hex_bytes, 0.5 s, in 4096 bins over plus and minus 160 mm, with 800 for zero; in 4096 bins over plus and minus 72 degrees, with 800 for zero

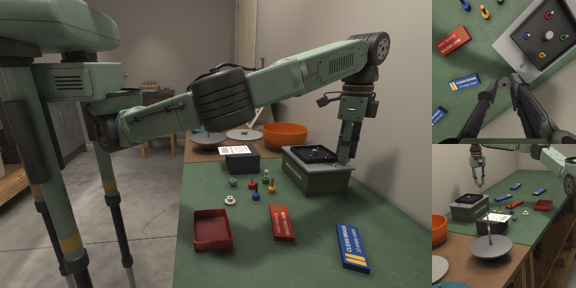R 332 224 529, 0 100 0, 61 0 79, 25. Base. Camera 382, -1 35 94, 100 2 0

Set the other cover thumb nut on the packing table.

7456D0CA1803801CA3DA9800800800
